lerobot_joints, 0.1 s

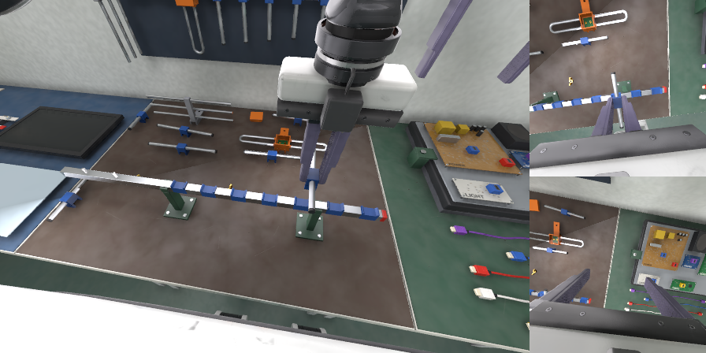R joints 120 32 -100 58 -72 109 -154, 550 -285 273, 0 0 -100, 0 -100 0, 128. L joints 117 7 -93 94 117 -88 85, 364 -40 177, 0 0 -100, -2 -100 0, 19. Torso joints 272. Base. Head 8 52. Camera 145 10 434, 61 9 -78, 14 -99 0
{"right_j1.pos": 119.8, "right_j2.pos": 32.4, "right_j3.pos": -99.7, "right_j4.pos": 57.5, "right_j5.pos": -72.1, "right_j6.pos": 108.9, "right_j7.pos": -154.0, "right_grip.pos": 100, "left_j1.pos": 117.2, "left_j2.pos": 6.7, "left_j3.pos": -93.5, "left_j4.pos": 94.5, "left_j5.pos": 116.7, "left_j6.pos": -88.1, "left_j7.pos": 85.0, "left_grip.pos": 15, "t1.pos": 271.8, "forward.pos": 0.0, "left.pos": 0.0, "turn_left.pos": 0.0, "pan.pos": 7.9, "tilt.pos": 51.7}

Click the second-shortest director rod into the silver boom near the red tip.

{"right_j1.pos": 119.8, "right_j2.pos": 32.4, "right_j3.pos": -99.7, "right_j4.pos": 57.5, "right_j5.pos": -72.1, "right_j6.pos": 108.9, "right_j7.pos": -154.0, "right_grip.pos": 100, "left_j1.pos": 116.1, "left_j2.pos": -0.3, "left_j3.pos": -93.2, "left_j4.pos": 89.8, "left_j5.pos": 115.8, "left_j6.pos": -86.9, "left_j7.pos": 87.3, "left_grip.pos": 0, "t1.pos": 271.7, "forward.pos": 0.1, "left.pos": 0.0, "turn_left.pos": 0.0, "pan.pos": 7.9, "tilt.pos": 51.7}
